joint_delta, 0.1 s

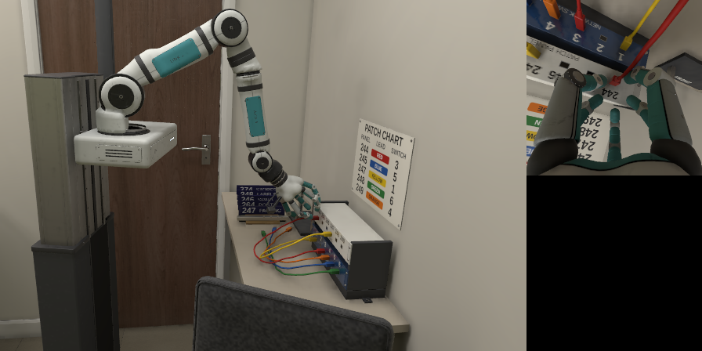R joints -16 50 119 2 -36 -58, 634 158 169, 71 18 -68, 15 91 39, 51, tips 0 -31 146, 35 -11 147, 17 24 146, -23 33 147, -25 -9 145. Torso joints 868. Base. Camera 500 -1167 651, -2 96 -27, 100 4 5

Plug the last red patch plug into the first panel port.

R511464554421494531501t500500500i495501500m501501500r501497500l497500501 B500500500
